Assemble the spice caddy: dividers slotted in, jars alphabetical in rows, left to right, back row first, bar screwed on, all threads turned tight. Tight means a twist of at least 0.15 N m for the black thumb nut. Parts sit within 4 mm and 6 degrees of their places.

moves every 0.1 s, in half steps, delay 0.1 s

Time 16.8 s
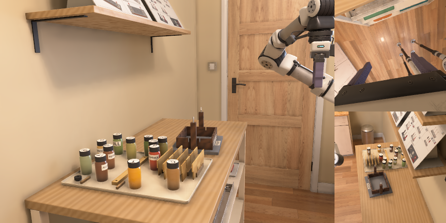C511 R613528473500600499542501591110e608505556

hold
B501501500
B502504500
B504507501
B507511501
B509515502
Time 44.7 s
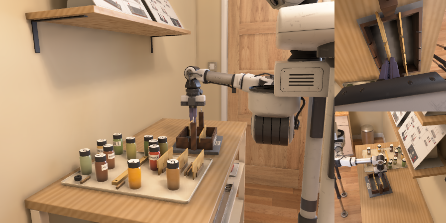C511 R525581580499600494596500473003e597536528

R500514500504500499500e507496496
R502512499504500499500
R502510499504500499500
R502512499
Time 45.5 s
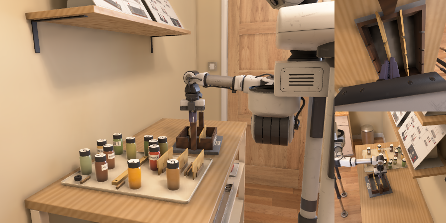C511 R525586579501600499596499474003e599536528

R500512500
R500512500
R498510501
R496504501
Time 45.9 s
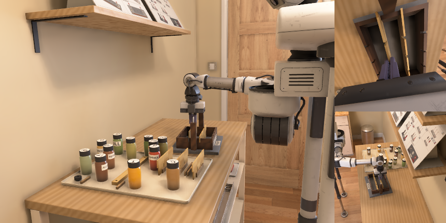C511 R525588579500600500596500474003e599537528

R494506502
R494506502
R494506502
R491506502
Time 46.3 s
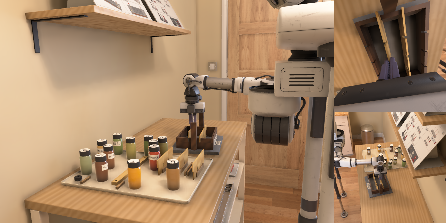C511 R524588579501600500596499473003e599537528

R493506504501500502500
R497506503
R498506501
R501510502
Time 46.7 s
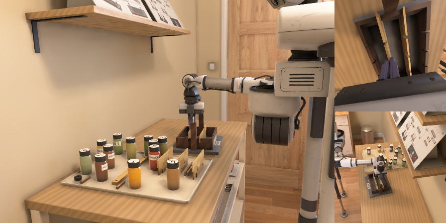C511 R524589579501600500596499473003e598537528

R501512502
R500512500
R500512500
R500512500
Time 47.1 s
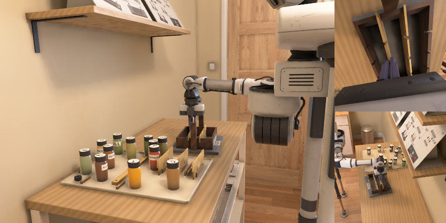C511 R524591579500600501596500473003e599538528

R500508500
hold
hold
R500502500500500500515
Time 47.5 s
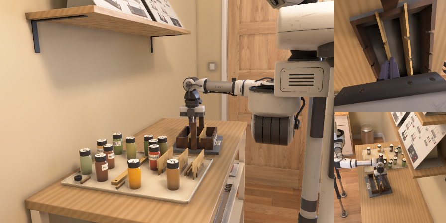C511 R524593579500600500596500473003e599539528

hold
hold
hold
hold
hold
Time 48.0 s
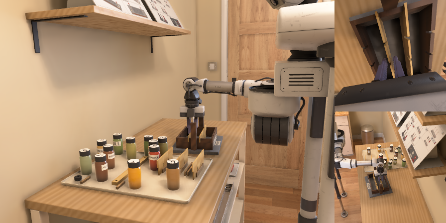C511 R524593579500600500596500473018e599539528

R500476500
R499452498
R494430487
R487422472
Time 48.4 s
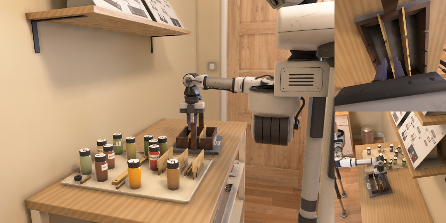C511 R524586579500600500596500473018e599537528

R475428445499502498500
R464442423499504498500
R460454411
R459464407500502500500
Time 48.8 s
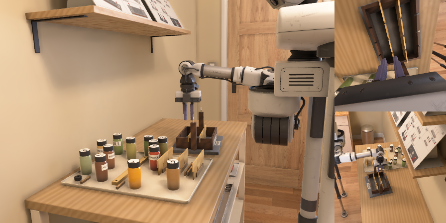C511 R518572566501600500596500472018e598529526

R458482402500504500500
R457500401
R455512402498504501500
R455520402
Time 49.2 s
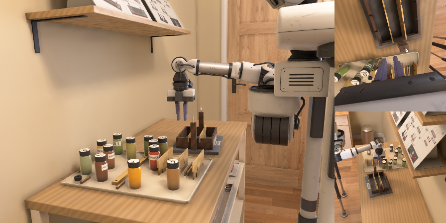C511 R509569545501600501595500470018e597524526

R455522402499504498500
R456524404
R456524404498502501500
R456522404498504501500
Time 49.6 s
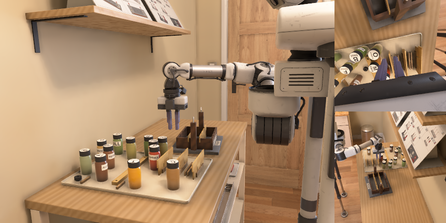C511 R500574525501600501594499467018e591523527

R458522405
R460522411498502501500
R469520432498502501500
R481514456
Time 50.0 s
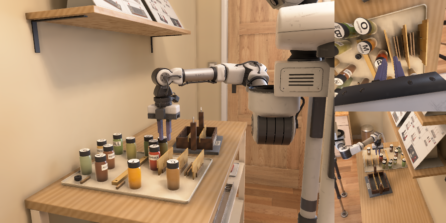C511 R491579505500600500594500465018e580522529

R491508479
R496502493
hold
hold
hold
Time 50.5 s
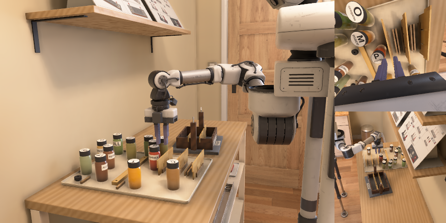C511 R489580501500600500594500465018e576522529

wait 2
R494500487500500500495
R490502475
R491518476
R497536487
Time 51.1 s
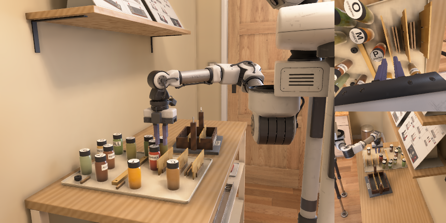C511 R488580499500600500594500465018e574521529

R499552496
R499558498500502500500
R500552500
R500540500
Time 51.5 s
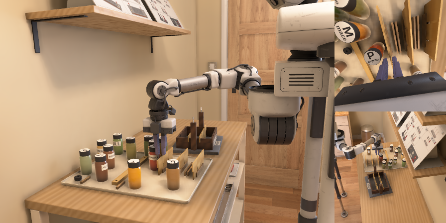C511 R488590497500600500593500464013e572525530

R500522500
R500506500
hold
hold
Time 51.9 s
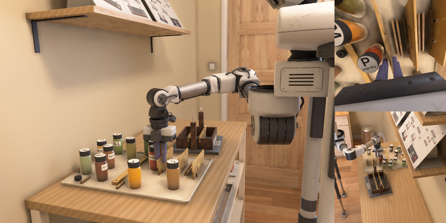C511 R488595497500600500593500464013e571527531

R500500500500500500487
hold
hold
hold
hold
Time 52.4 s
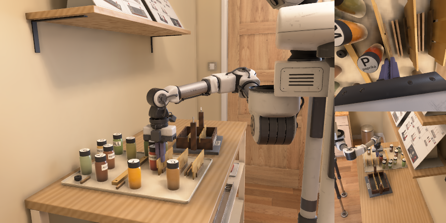C511 R488595497500600500593500464003e571527531

hold
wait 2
R500476500
R501450502
R503422503
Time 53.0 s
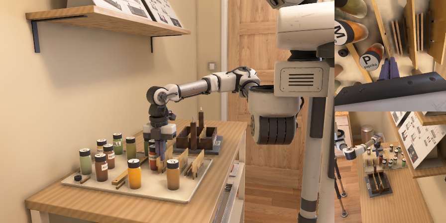C511 R488592497500600500593500464003e571527531

R504406507500504500500
R509402526500512500500
R516408547502520499500e529488494
R524418566502528499500e533498496
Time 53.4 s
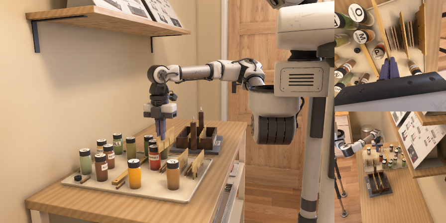C511 R489573501500600500591500459003e575519528

R528428578502534499500
R531432581502536499500
R531436581502538499500
R531446584502538499500
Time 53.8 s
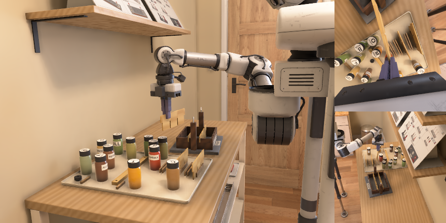C511 R495557517500600501578500438003e583516526

R529458585502538499500e519496495
R531478584502538499500e514504498
R532494585502538499500
R532506585503536497500
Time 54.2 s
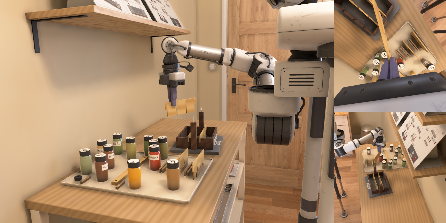C511 R502550535501600501558500418003e587515524

R531514584503538497500
R529524585502538499500
R529530585502538499500
R532532585502538499500
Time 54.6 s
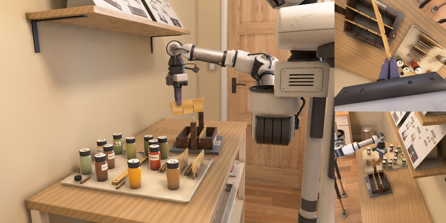C511 R508554553503600501533500406003e590516524

R531534584502538499500
R529534585502536499500
R529534585502536499500
R531534584502538499500
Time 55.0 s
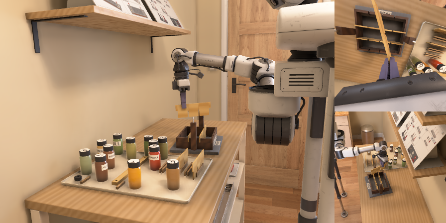C511 R515561571504600500506500400003e589519526

R531536584502538499500
R527542579502534499500
R523550569502530499500
R516550544502520499500
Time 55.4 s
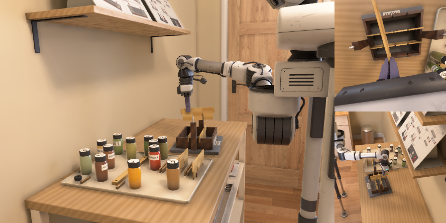C511 R521569588505600499480500402003e585524528

R507542520502510499500
R501524507
hold
hold
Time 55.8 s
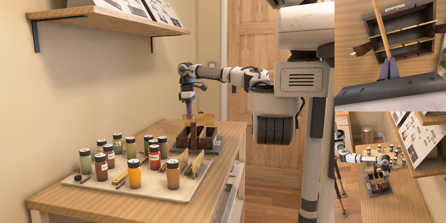C511 R523576593506600499473501404003e583528530

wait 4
R500504500
R502508499
R502512499
R500510497
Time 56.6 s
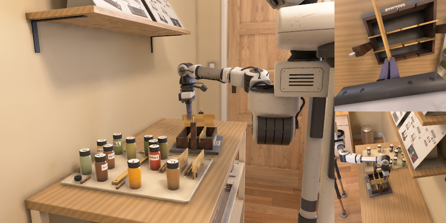C511 R523577592506600499473501404003e584528530

R502510496
R502510496
R502510499
R498510501
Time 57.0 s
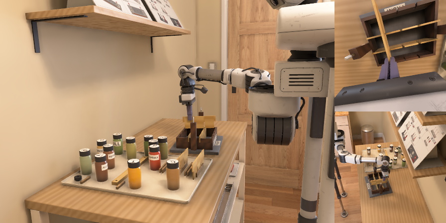C511 R523579592506600499473501404003e585529530

R496508501
R496508501
R497508500500500503500
R500510500501500504500
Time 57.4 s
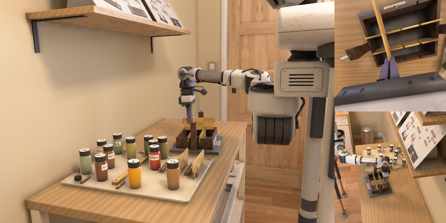C511 R523581592506600499473501404003e585530530

R500510500502500506500
R501510502502500506500
R501510502501500507500
R501512502
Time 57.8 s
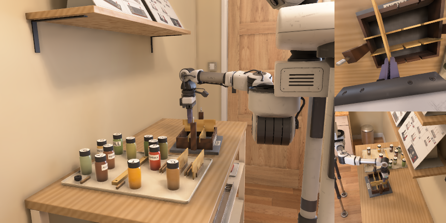C511 R523583592503600500473501404003e587532530

R501510502
R501506502
R501504504
R501504504
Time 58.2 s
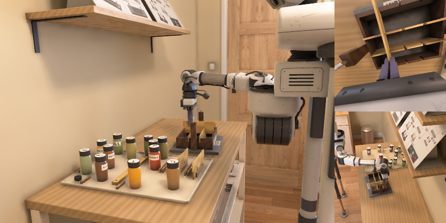C511 R523585592500600500473500404003e589533530

hold
R500502497
R499504496
hold
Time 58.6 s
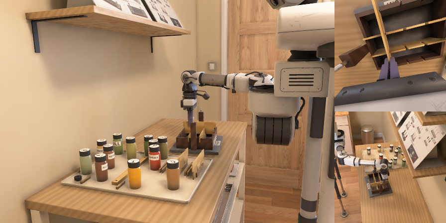C511 R523586593500600500473500404003e588533530

R500506497
R500508497
R499512498
R499512498
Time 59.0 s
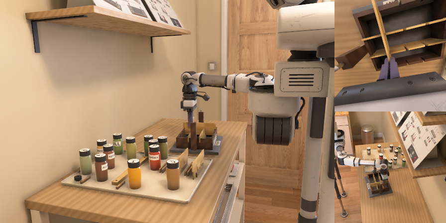C511 R523587592501600500473500404003e589534530

R500510500
R501504502
R501504504
hold
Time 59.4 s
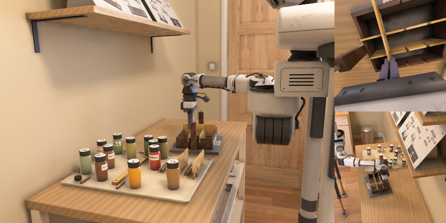C511 R523588592500600500473500404003e589535530

R502506506
R501502504
hold
R500502503
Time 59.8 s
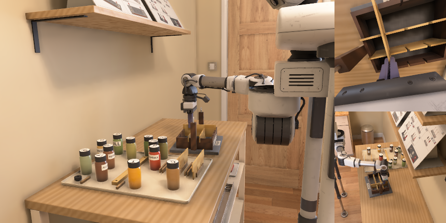C511 R523589593500600499473500404003e589535530

R501506502
R500510500
R500512500
R500510500
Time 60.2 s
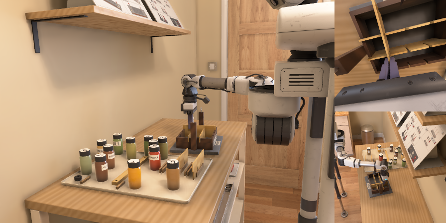C511 R523591592500600500473500404003e589535530

R500510500
R500512500
hold
hold
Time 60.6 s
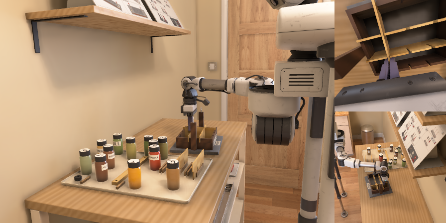C511 R523593592500600500473500404003e589537531

hold
R500502500500500500515
hold
hold
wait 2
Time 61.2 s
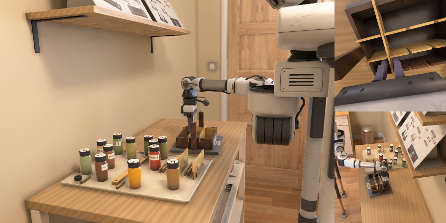C511 R523593592500600500473500404018e589537531

hold
hold
hold
R500480500
R502462499
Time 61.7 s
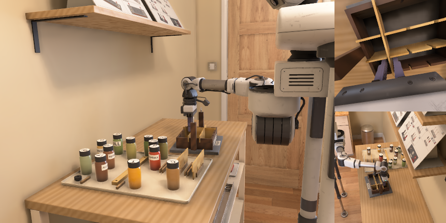C511 R523593592500600500473500404018e589537531

R504456499
R510462497
R528478493
R544490487
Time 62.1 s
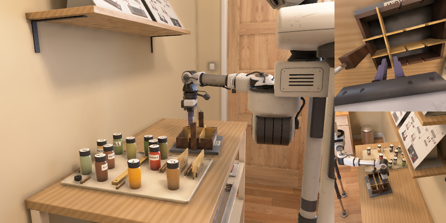C511 R524585592500600500473500404018e590533530

R555498485
R557500484
R557502484
R554500484
